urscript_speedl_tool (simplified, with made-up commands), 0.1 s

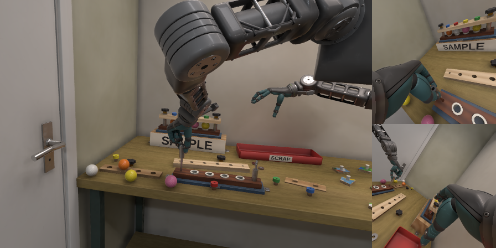R 376 166 1176, -50 87 0, -87 -50 2, 96, tips 15 -12 123, 21 106 124, 4 106 125, -13 107 122. L 4 287 879, 13 98 15, 64 3 -77, 5, tips 16 -32 124, 16 -59 125, 7 -45 62, -11 -43 55. Base. Camera 1263, 1 22 98, 100 -6 0

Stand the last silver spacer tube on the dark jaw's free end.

right: speedl(in_tool([0.000, 0.000, 0.000, 0.00, 0.00, 0.00]), a=5)
right: rq_move(0)
right: set_thumb([0.000, 0.000, 0.000])
right: set_index([0.000, 0.000, 0.000])
right: set_middle([0.000, 0.000, 0.000])
right: set_ring([0.000, 0.000, 0.000])
left: speedl(in_tool([-0.013, 0.003, 0.070, 0.00, 0.00, 0.00]), a=5)
left: rq_move(255)
left: set_thumb([0.000, 0.000, 0.000])
left: set_index([0.000, 0.000, 0.000])
left: set_middle([0.000, 0.000, 0.000])
left: set_ring([0.000, 0.000, 0.000])
set_base([0.000, 0.000, 0.00])
